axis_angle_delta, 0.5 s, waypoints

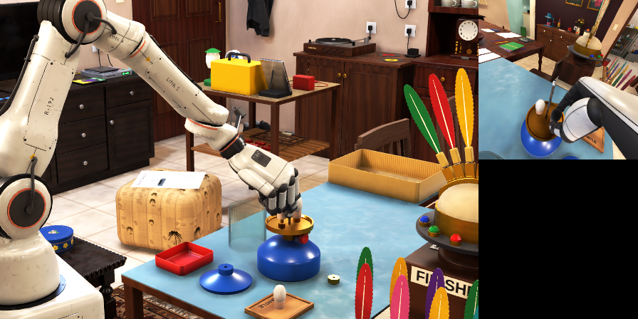R 696 -2 945, 34 15 -93, 41 -91 0, 5, tips 21 46 176, 22 84 179, 9 62 91, -14 58 81, -31 59 73. Camera -313 -1223 1549, 56 77 -29, 81 -59 0

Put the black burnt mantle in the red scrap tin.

position: -1.0 1.2 4.8; rotation: 0.02 -0.02 1.00 11.6; gripper: 0.0; thumb: 0.0 0.6 -0.1; index: 0.1 -1.0 -0.3; middle: 0.0 0.2 -0.3; ring: -0.1 0.3 -0.2; little: 0.0 0.1 -0.1
